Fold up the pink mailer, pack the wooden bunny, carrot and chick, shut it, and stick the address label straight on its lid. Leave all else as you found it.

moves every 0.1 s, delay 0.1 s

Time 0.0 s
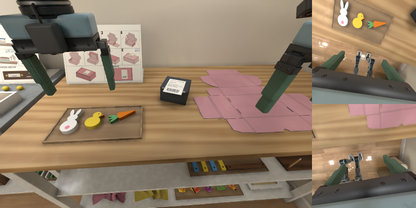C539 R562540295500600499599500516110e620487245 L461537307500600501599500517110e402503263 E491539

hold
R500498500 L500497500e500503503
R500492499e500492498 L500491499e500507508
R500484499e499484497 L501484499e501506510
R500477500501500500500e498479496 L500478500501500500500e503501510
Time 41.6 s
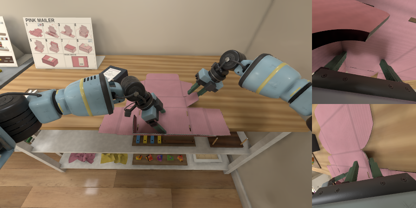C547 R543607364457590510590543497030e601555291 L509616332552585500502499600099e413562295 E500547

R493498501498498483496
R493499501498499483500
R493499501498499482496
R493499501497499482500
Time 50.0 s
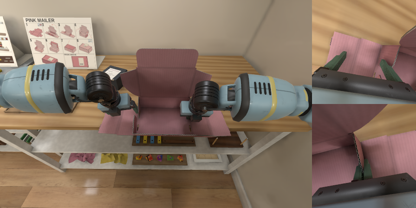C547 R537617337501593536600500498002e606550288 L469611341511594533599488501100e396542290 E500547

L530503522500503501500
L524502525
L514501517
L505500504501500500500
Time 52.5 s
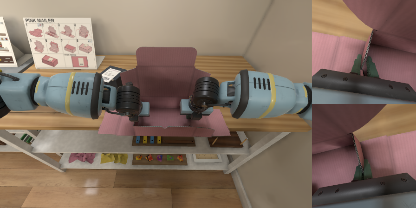C547 R537616337501596529600500498002e605549289 L480616341501589546600500498017e409543296 E500547

hold
L495516499500500502483
hold
hold
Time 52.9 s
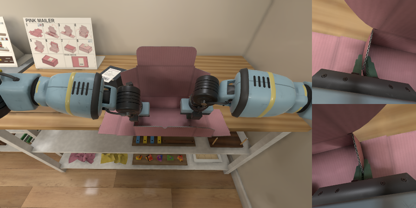C547 R537616337501596529600500498002e605549289 L481616342502589546600500497003e409543296 E500547

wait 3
R500501502
hold
hold
R500501502499501500528
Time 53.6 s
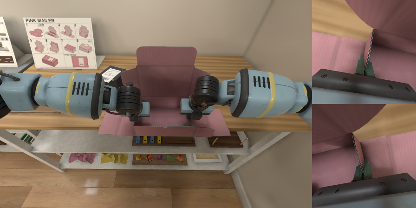C547 R537616337501596529600500498002e605549289 L480616342501588547600500498002e410543296 E500547

hold
hold
hold
R494500502501500500500
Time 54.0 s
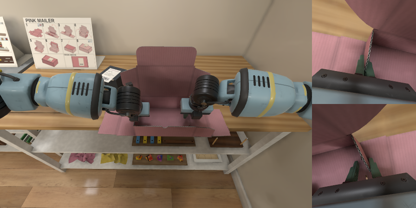C547 R537616337501596529600500497030e605549289 L480616342501588547600500498002e409543296 E500547

R484498504502499500500
R476497506503499500500
R474497507504499500500
R476498510
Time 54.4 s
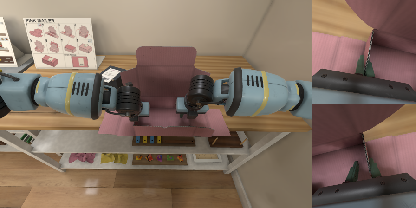C547 R530615338501595532600500498030e599549292 L480616342501588547600500498002e409543296 E500547

R479499514502500500500
R482500519
R486500522
R492500519
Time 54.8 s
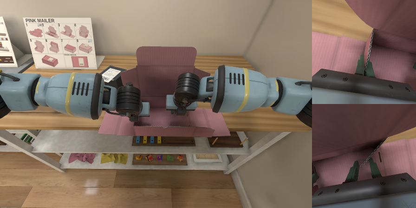C547 R522615344501594534600500498030e590550296 L480616342501588547600500498002e409543296 E500547

R496501510
R502500493
R507497472e518493494
R515496460499500500497
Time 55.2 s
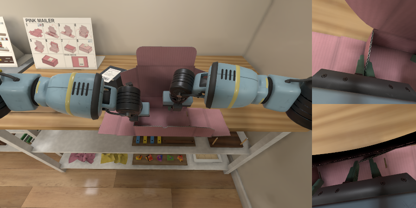C547 R521614344500594535600500499030e592549295 L480616341501588547600500498002e409543296 E500547

R521496461498500500500
R531497472496500500496
R542499486493500500500
R550500496492500500495
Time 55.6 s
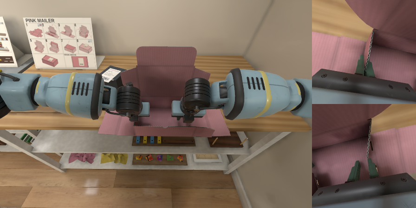C547 R532612330500595532600500499023e607547288 L480616342501588547600500498002e409543296 E500547

R552499499492500500500
R549499494491500500496
R546499486490500500500
R537500474490500500500e528494473
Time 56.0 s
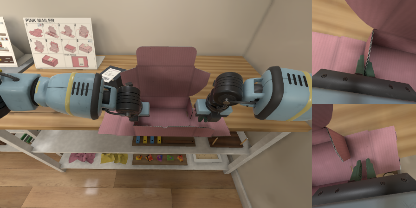C547 R554611327500598520600501499014e621546277 L480616342501588547600500498002e409543296 E500547

R525500461490500499500
R513501464492500499500
R505501482
R501501497498500500500
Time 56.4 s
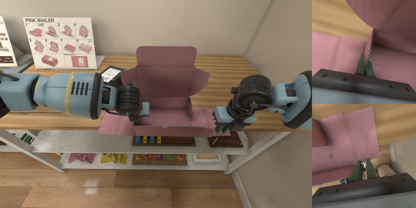C547 R563611313500600508600500499014e628545269 L480616342501588547600500498002e409543296 E500547

hold
hold
R492501488499500500486
R483501477498500500500
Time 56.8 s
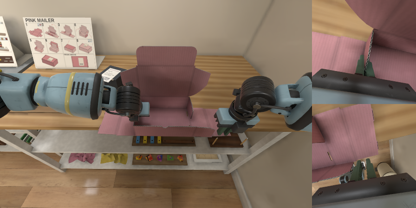C547 R563611312500600507600500499012e628545269 L480616341501588547600500498002e409543296 E500547

R473501483
R468501497
R474501509
R485500519
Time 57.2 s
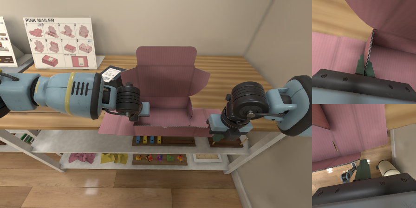C547 R552611307500600506600500499000e622545276 L480616341501588547600500498002e409543296 E500547

R492500528e486497513
R493501534e484496514
R487501535
R480501531
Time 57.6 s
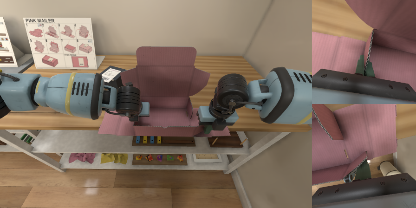C547 R548611319500600505600500499000e615545282 L480616342501588547600500498002e409543296 E500547

R471500522
R466500513
R464501503
R465501494
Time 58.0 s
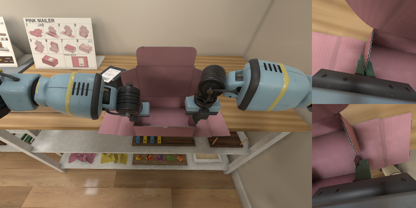C547 R536611326500600505600500499000e603546290 L480616342501588547600500498002e409543296 E500547

R469501483
R475501477
R486501484
R497501497
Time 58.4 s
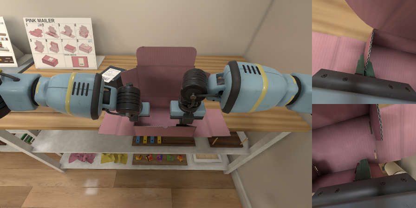C547 R524611319500600506600500499000e597546293 L480616342501588547600500498002e409543296 E500547

R509501512
R520501523
R529501523e517496492
R533501515
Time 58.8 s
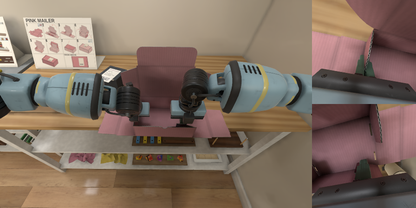C547 R529611324500600506600500499000e601546291 L480616342501588547600500497002e409543296 E500547

R535500504
R535500496500500501500
R534501494499501507500
R532501495498502514500
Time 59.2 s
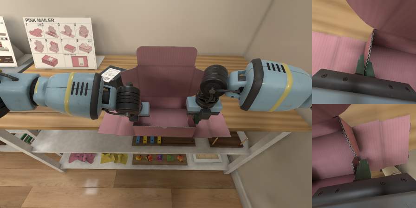C547 R544611325498600505600502499000e614546283 L480616341501588547600500497002e409543296 E500547

R534502496497504517500
R536502495496507517500
R537502495495509516500
R537502494495509515500
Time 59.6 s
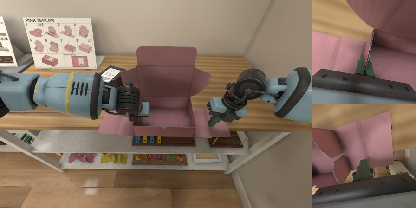C547 R559611322474597502596526490000e630549266 L480616341501588547600500497002e409543296 E500547

R537503495496509515500e524501462
R539505495496509516500
R540512497496508516500
R539519499496506515500
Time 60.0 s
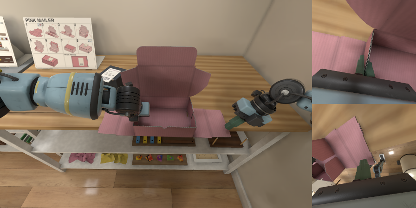C547 R576613319453588501585546476000e639551251 L480616341501588547600500497002e409543296 E500547

R524514501498503510500
R508505501
R500501501
hold
